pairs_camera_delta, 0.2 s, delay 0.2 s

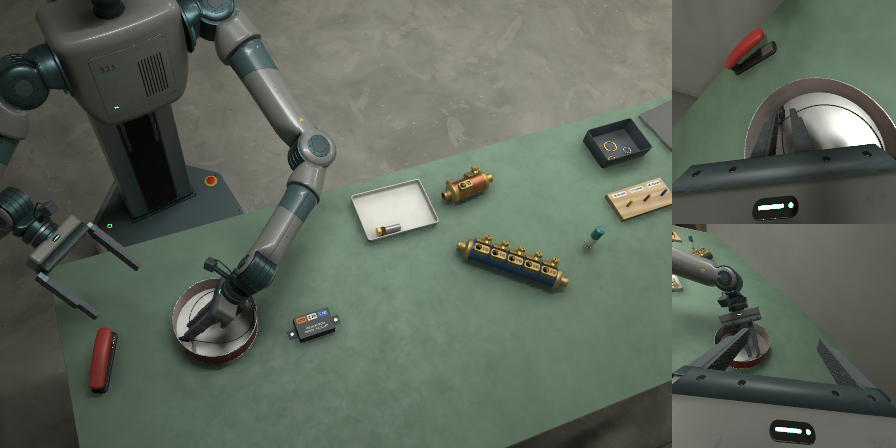R -462 134 1326, 75 64 20, -40 67 -63, 128. L -348 256 1537, -66 58 47, 4 -60 80, 22. Camera 1512, 7 -50 -86

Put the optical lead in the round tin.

R: position x=+0 y=+0 z=+0 rotation rx=-0.1 ry=+0.0 rz=+0.0 | L: position x=+28 y=-31 z=-30 rotation rx=-0.1 ry=+0.0 rz=+0.0
